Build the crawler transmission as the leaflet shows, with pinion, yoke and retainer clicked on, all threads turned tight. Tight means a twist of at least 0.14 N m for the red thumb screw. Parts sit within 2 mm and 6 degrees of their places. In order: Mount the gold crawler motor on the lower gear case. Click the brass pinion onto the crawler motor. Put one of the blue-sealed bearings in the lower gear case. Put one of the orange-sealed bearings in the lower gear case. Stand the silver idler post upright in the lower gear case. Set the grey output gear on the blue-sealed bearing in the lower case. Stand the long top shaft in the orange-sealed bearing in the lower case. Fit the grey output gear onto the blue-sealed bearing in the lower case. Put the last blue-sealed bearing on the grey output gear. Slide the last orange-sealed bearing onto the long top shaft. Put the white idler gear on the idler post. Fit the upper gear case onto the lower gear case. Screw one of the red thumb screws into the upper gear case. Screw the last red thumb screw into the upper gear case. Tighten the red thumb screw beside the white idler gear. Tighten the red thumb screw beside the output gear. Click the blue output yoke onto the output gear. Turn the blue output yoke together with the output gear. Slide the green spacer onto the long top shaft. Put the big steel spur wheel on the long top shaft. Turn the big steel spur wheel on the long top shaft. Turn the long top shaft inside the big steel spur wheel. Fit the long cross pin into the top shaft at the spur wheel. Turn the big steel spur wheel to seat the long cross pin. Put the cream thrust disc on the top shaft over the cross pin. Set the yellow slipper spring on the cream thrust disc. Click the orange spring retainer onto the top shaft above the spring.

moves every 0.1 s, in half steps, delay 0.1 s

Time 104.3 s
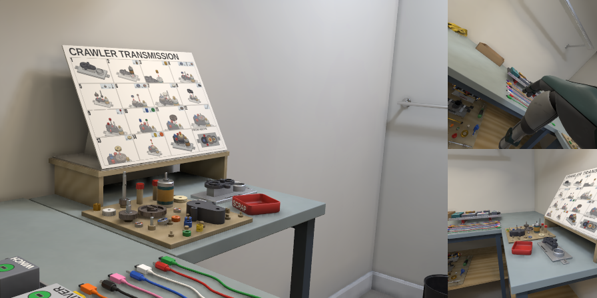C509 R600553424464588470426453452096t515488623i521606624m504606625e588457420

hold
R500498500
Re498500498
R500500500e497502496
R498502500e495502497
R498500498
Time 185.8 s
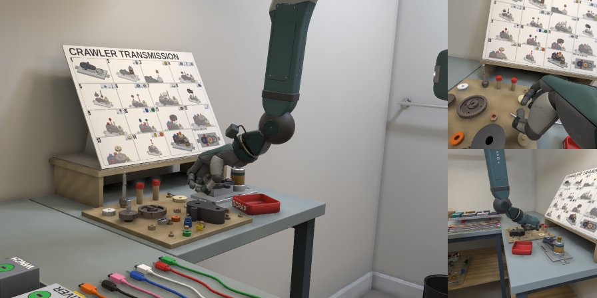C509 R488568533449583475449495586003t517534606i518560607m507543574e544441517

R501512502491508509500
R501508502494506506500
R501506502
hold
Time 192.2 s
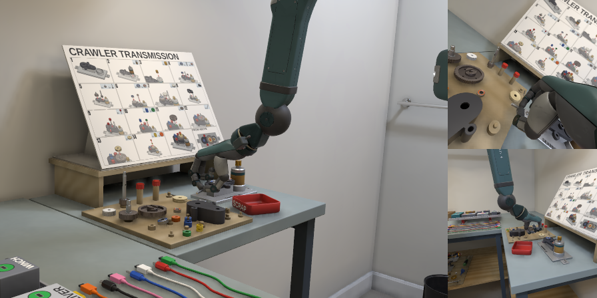C509 R493568540480598498419484556000t518537607i519553608m507544566e546435519

R506500506515484490500
R506502506515484490500
R506502506514484488500
R505502509514484488500
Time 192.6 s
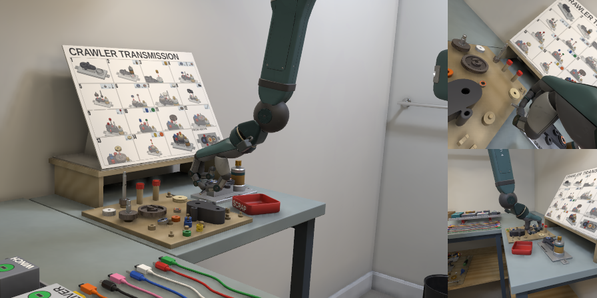C509 R494568542487599507412486545000t518537607i519553608m507544566e547435520

R505502509514482488500
R504502507514482488500
R504502507513484491500
R504502507511486492500
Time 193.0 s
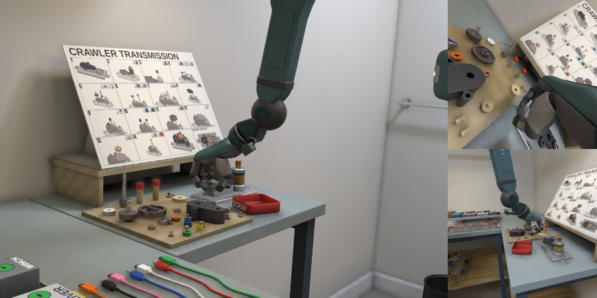C509 R495569544495599515406490532000t518537607i519553608m507544566e547434520

R504504507510488493500
R502502504508490494500
R503502501504494495500
R503508501
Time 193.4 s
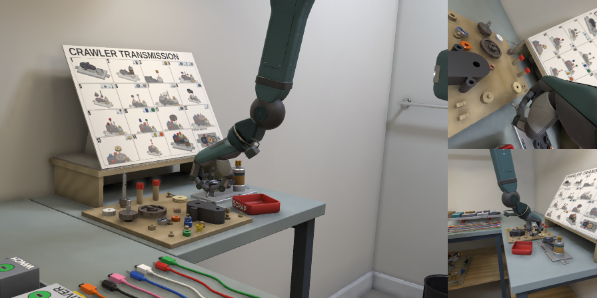C509 R496569545498598521403493523000t518537607i519553608m507544566e547434520

R501514502
R500518500
R500518500
R500516500
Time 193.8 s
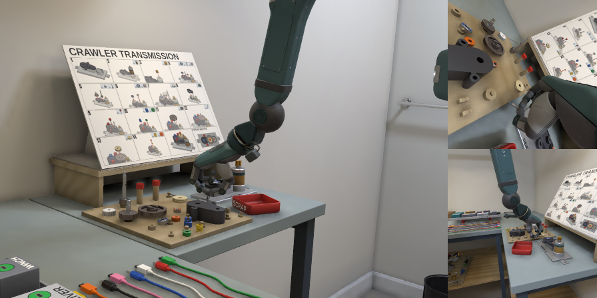C509 R496572545499598522403493523000t518537607i519553608m507544566e546437521

R500512500
R500508500
hold
hold
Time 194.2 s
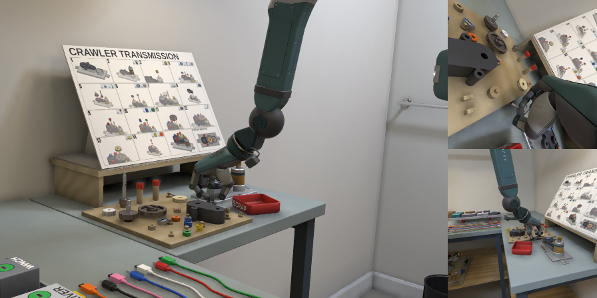C509 R496575546498598522403493523000t518537607i519553608m507544566e546439521

hold
R497496490500498500500
R497496481500496500500
R495496482498500501500
R497498490494504501500
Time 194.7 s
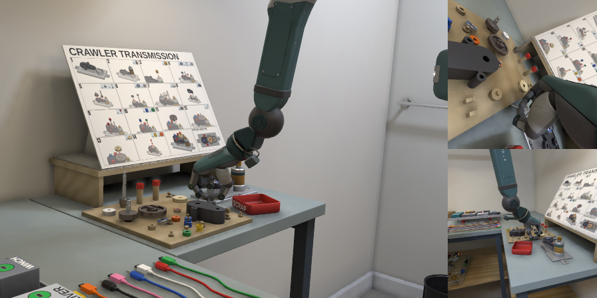C509 R496574543498598521403493522000t518536607i519553608m507544566e546438519

R497498495492508502500
R500500496492508502500
R499500494492508502500
R499500494492508502500
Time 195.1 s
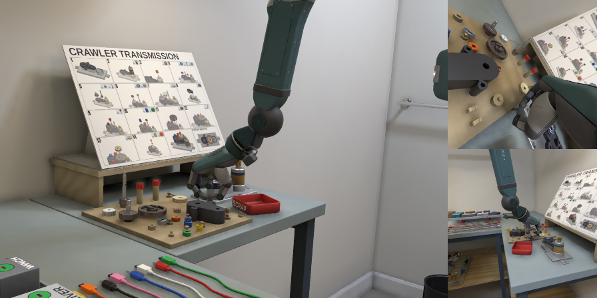C509 R495574542498599517404493527000t518536607i519553608m507545566e545438519

R498500496492508502500
R501500497493508504500
R500500500495508503500
R500500500496506502500
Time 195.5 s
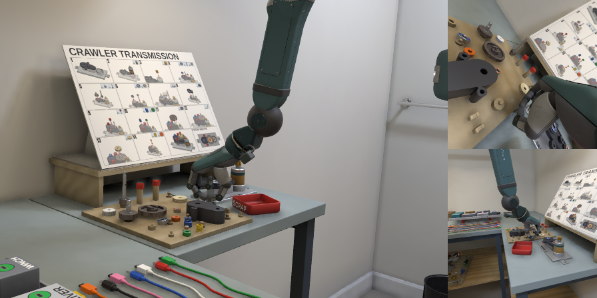C509 R495574541496599512406493533000t518536607i519553608m507545566e545438519

hold
hold
R503480501
R503460501
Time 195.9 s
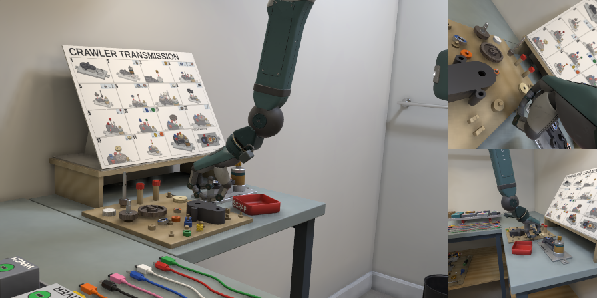C509 R495574541496599511406493535000t518536607i519553608m507545566e546437519

R503446496
R506446486
R507460467499496498500
R508478448499490498500
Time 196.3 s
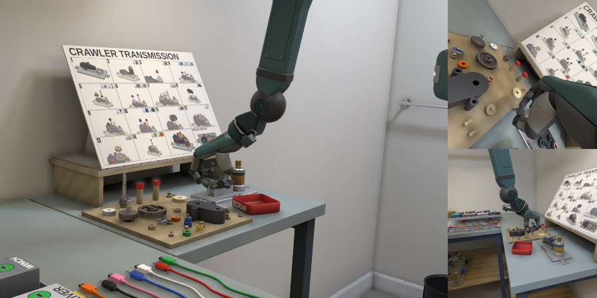C509 R496563539496599510406493534000t519536607i519553608m507545566e548427516

R510490438500488500500
R509492436500488500500
R508494443500490500500
R505494454500492500500
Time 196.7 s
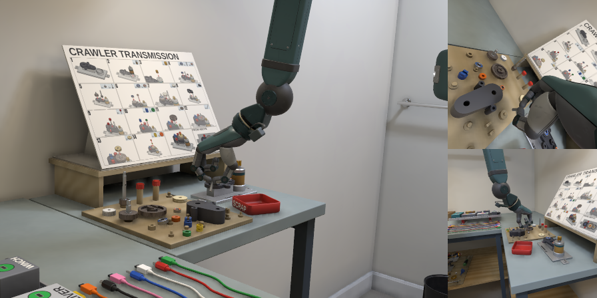C509 R498561527496599510404493526000t519536607i519553608m507545566e547424510

R503496467500494500500
R502498478500496500500
hold
hold
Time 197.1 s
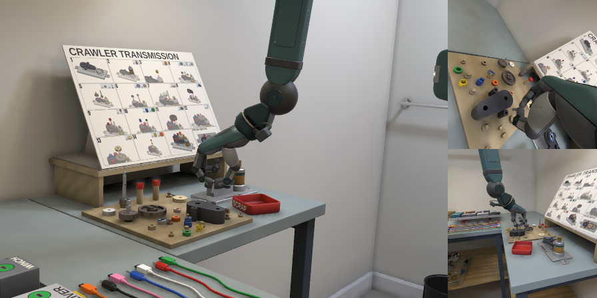C509 R499560521495599510403493523000t519536607i519553608m507545566e546423507

hold
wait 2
R501496518502500499500
R504492537505500497500
R504488554507500496500
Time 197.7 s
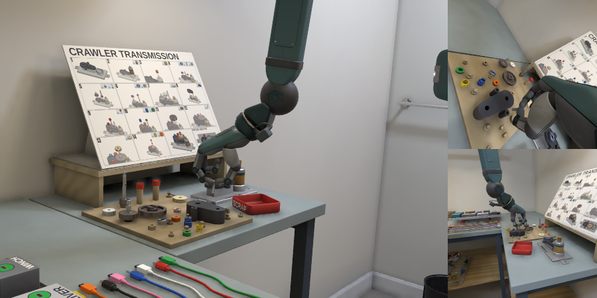C509 R499560523496599511403493523000t519536607i519553608m507545566e547422509

R505488561510500497500
R505488565512500496500
R506488567511500494500
R506490567511500494500
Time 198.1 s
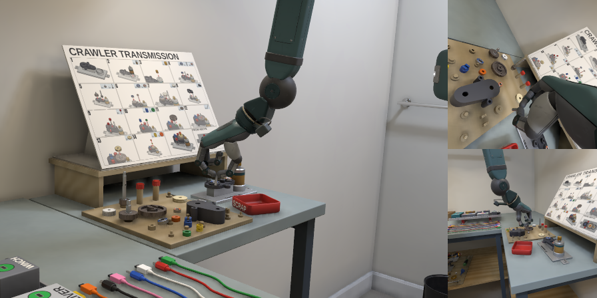C509 R500557536498598518403494522000t519536607i519553608m507545566e551421515

R506494567511500494500
R506498567511500494500
R506500567511500494500i500498498
R506500567511500494500
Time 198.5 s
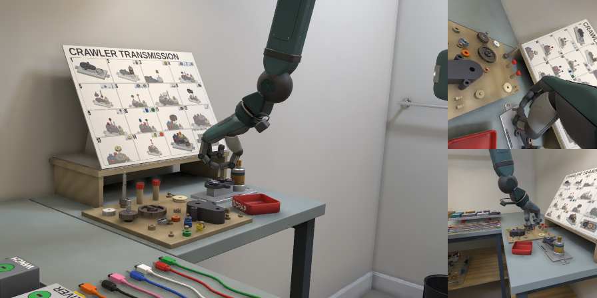C509 R501556549502597524402497522000t519536607i519553608m507545566e553422521

R506502567511500494500
R506504567510498493500
R504508563508498494500
R506516549507500496500
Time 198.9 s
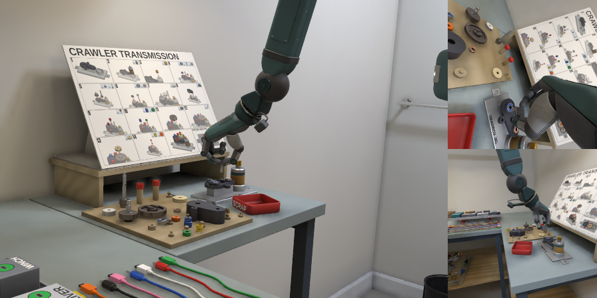C509 R503557563506595531402500520000t519537607i519553608m507545566e556424527

R504524532505500497500
R503524514
R500516504
hold
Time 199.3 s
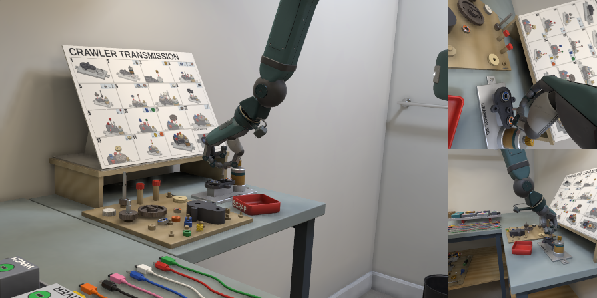C509 R503561569508594533402501520000t519537607i519553608m507545566e555429529

R500502500
hold
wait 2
R500502500
R500506500
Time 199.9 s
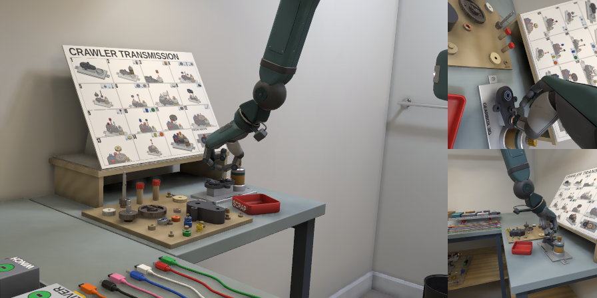C509 R503562569508594533402501520000t519537607i519553608m507545566e555429530

R500508500
R500506500
hold
hold
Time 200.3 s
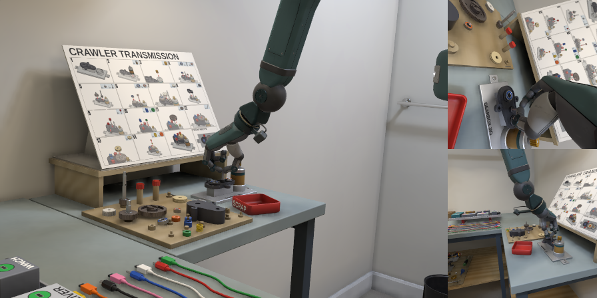C509 R503563569508594533402501520000t519537607i519553608m507545566e555430530

hold
R500504500500500500500
R500508500
R500508500
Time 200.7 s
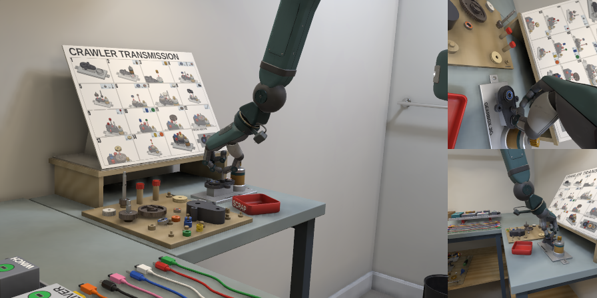C509 R503564569508594533402501520000t519537607i519553608m507545566e555431530

R500506500
hold
hold
hold
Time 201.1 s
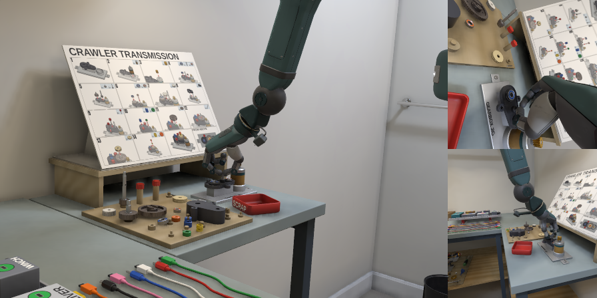C509 R503565569508594533402501520000t519537607i519553608m507545566e554432530

Rt500501499i500499499
Rt501500500i500499500
Rt500498500i500502500
Rt500496500i500504500
hold
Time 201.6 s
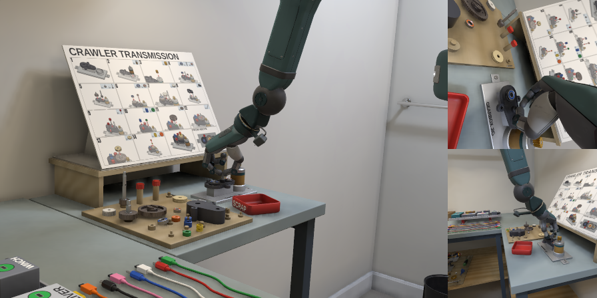C509 R503565569508594533402501520000t519536607i519554608m507545566e554432530

Rt499499500i499504500m500499503
Rt499501500m500499505
Rm499500506
R497492495m499500505
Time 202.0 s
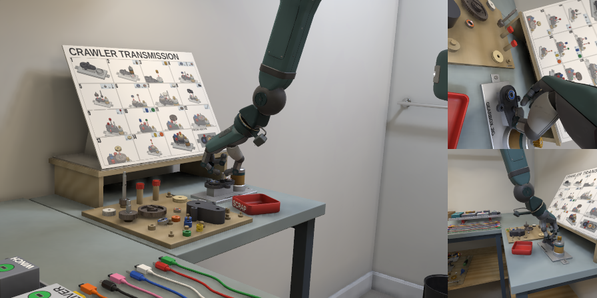C509 R503565569508594533402501520002t518534607i518559608m507543570e554432530

R492478489500498500500m500500502
R485470481500494500500m500500502
R480472475500494500500
R481480478500494500500
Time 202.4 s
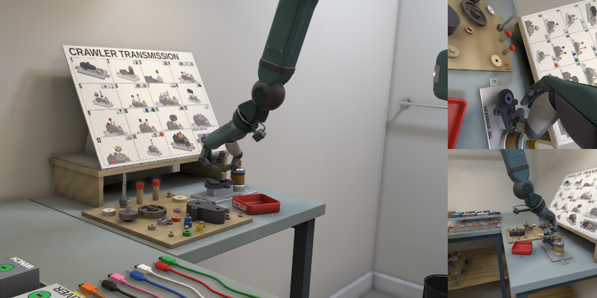C509 R501560566507594533402501517002t518535607i518559608m506543573e554427527

hold
R498498496
hold
hold
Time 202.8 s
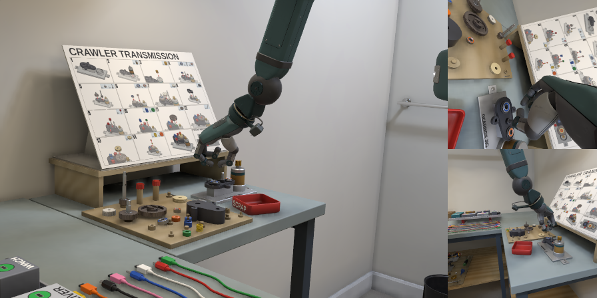C509 R499559564506594534401501516002t518535607i518559608m506544574e554427526

Rt500499501i500501502
Rt500493508i498510511
Rt500479517i496528518
Rt501465516i497537513
Rt498465509i499533504
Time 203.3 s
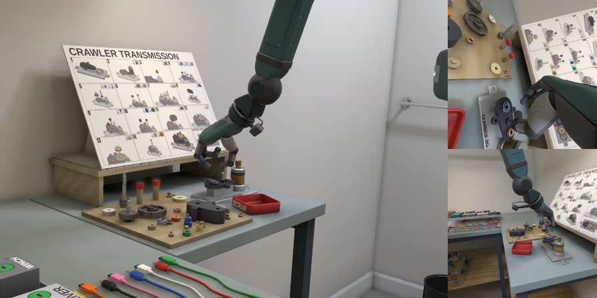C509 R499559564506594534401501516025t518521620i515579624m506544574e554427526

Rt497473501i501519498
hold
hold
hold
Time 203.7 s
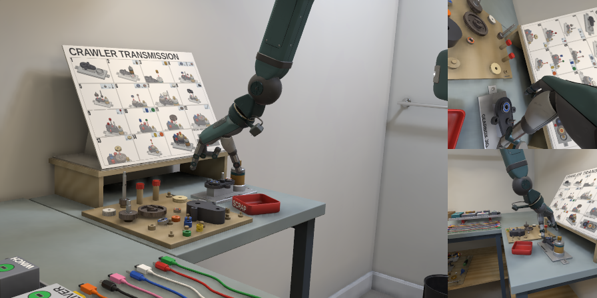C509 R499559564506594534401501516071t515489623i515606624m506544574e554427526

R490496485498500501500t500511501i500489502
R479494468495500503500
R466492450491500505500t500514501i500487501
R460490438489500506500t500512500i500489500
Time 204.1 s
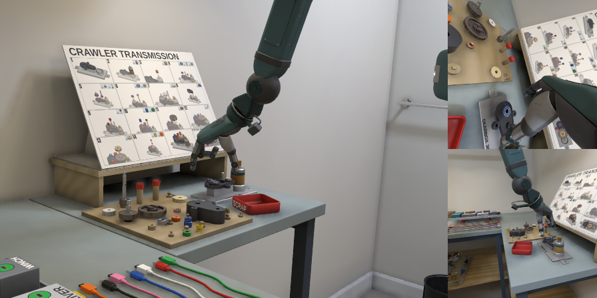C509 R496558560505595531401500516056t516498624i515595626m506544574e552426523

R453490430488500507500t500512500i500490500
R450494424487500505500t500512500i500490500
R449496423487500505500t500511500i500490500
R449498423487500505500t500501500i500500499
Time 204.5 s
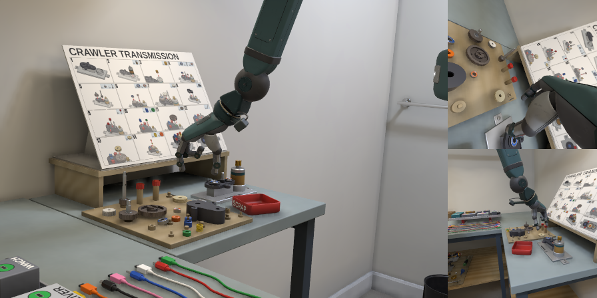C509 R487556545502597523401498516035t515513625i515582626m506544574e549425515

R449498421487500505500t500505499i500495499m500500499
R449500421486500503500t500502500i500496500m500500501
R448498424486500503500t500503500m500500501
R449500423486502503500i500498500m500500501
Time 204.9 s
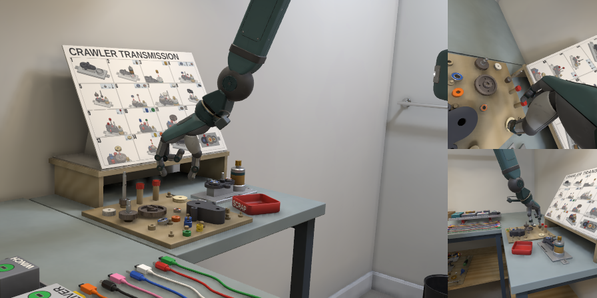C509 R476556530499599514401497516028t515517624i515576625m506544574e544427507

R449502423486502503500t500507499i500494499m500500498
R449504423486502503500t500502500i500497500m500500499
R451506426488502502500t499500500i500501500
R457506432488502502500t500497500m500500501
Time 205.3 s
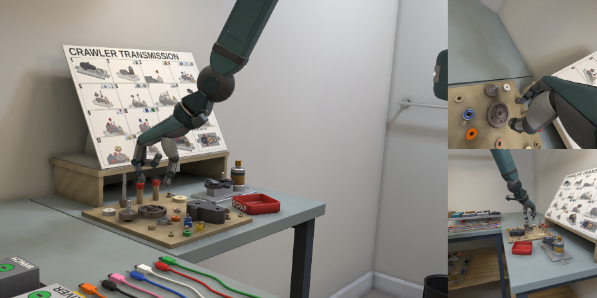C509 R465557514497600504402496518022t515521624i515572625m506544573e541431499

R466506445490502503500t500498500
R474504460492502502500
R484504475
R490502485
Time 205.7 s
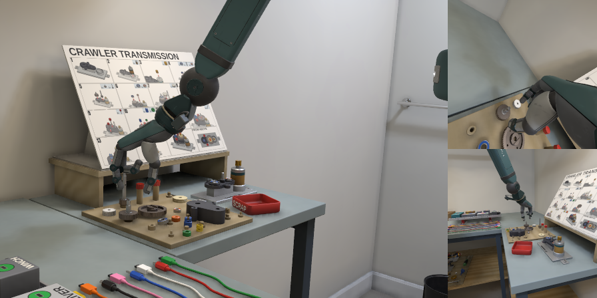C509 R459558504496600498402497520025t515519624i515575625m506544574e539434495

R495500491
hold
hold
hold
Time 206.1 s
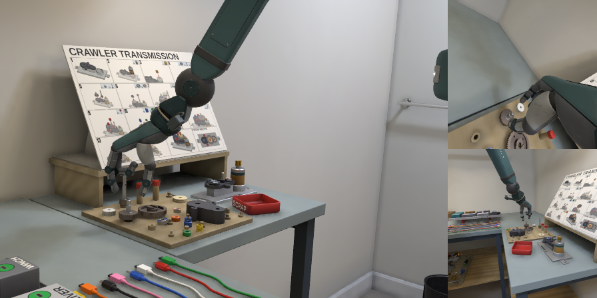C509 R458558502496600497402497519025t515519624i515575625m506544574e539434495

hold
R500518500
R500536500500500500500
R502550499
R500548500
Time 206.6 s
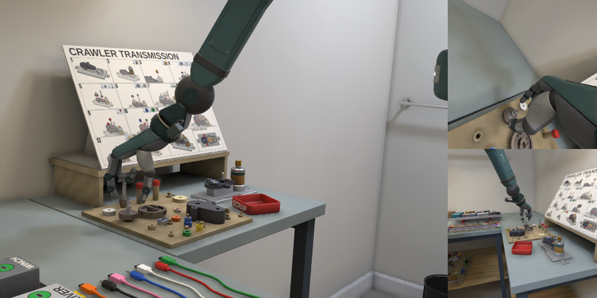C509 R458564502496600497402497519025t515519624i515575625m506544574e537440495

R500540500
R500526500
R502514499
hold
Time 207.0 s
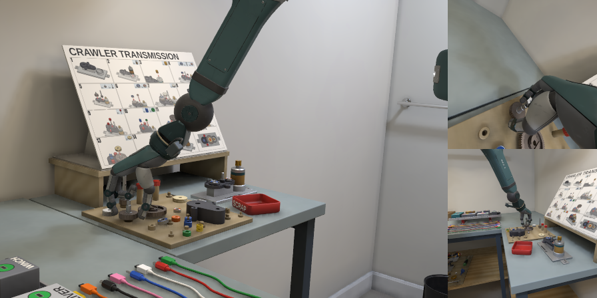C509 R458570502496600497402497519025t515519624i515575625m506544574e536445495

hold
hold
Rt500505500i500496500
hold
Rt500505500i500496500
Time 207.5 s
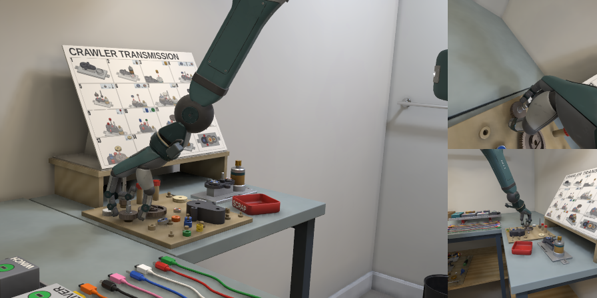C509 R458570502496600497402497519021t515522624i515572625m506544574e536445495

Rt500504500i500496500
Ri500496500
Rt500502500i500498500
Rt501509498i501492498m500500498
Rt501516496i502485496m500500497
R500494500t501517495i502483495m500500497
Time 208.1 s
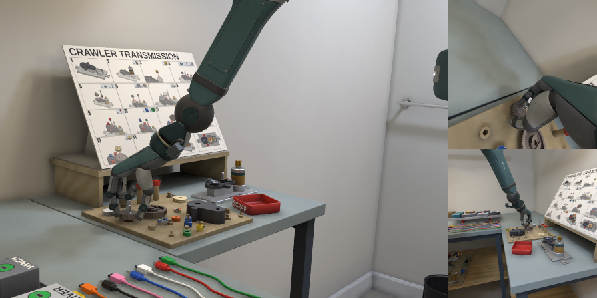C509 R458570502496600497402497519017t516525624i516569625m506544573e536445495

R500482500t501518495i502483495m500500497
R498474501m500500497
R499472503t501512497i501488497m500500497
R501480502t500507499i500493499m500500497
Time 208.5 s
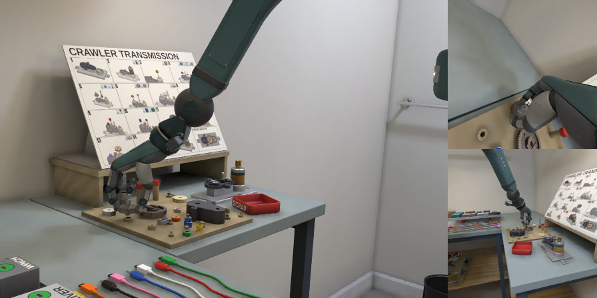C509 R458566502496600497402497519016t515525624i516569625m506544569e537442495

R500488500t501508499i501492499m500500497
R502496499t501511498i501490498m500500497
Rt501513497i501488497m500500497
Rt501515496i501486496m500500497
